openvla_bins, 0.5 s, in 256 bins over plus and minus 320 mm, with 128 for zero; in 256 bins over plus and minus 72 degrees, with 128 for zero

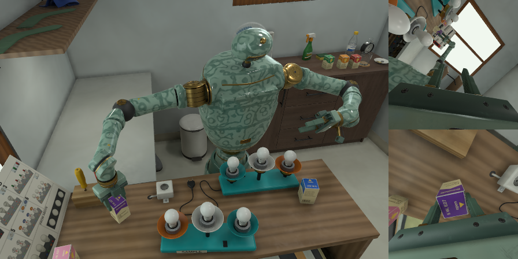R -298 278 1009, 4 79 62, 68 -47 56, 54. L 441 -9 1046, -95 22 -24, 13 -40 -91, 42. Base. Camera 949, -3 -79 -61

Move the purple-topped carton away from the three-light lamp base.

128 139 136 128 128 128 120 128 128 128 128 128 128 97 128 128 128
